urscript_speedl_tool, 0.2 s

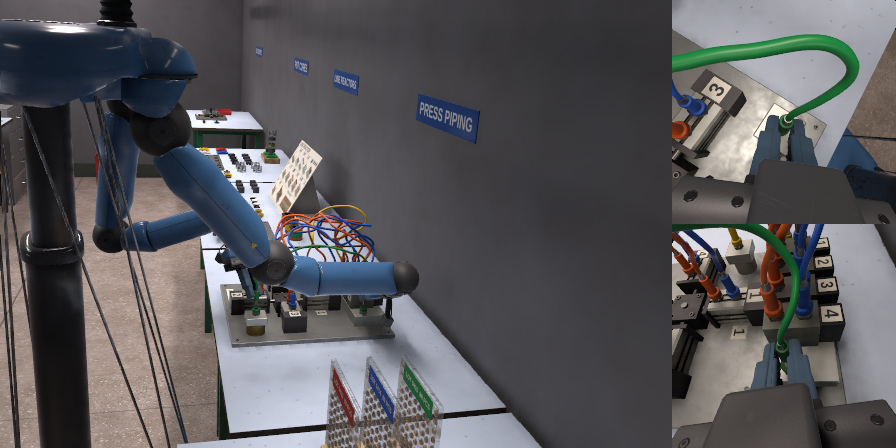R 123 659 1547, -31 55 78, 93 -1 37, 12. L -165 642 1478, 39 77 -51, -80 0 -60, 12. Base. Camera 1559, 2 29 96, 100 -7 0

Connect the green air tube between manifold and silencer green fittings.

speedl(in_tool([-0.011, -0.001, 0.009, 0.00, 0.00, 0.00]), a=5) # right
rq_move(255) # right
speedl(in_tool([-0.012, 0.002, 0.015, 0.00, 0.00, 0.00]), a=5) # left
rq_move(255) # left
set_base([0.000, 0.000, 0.00])
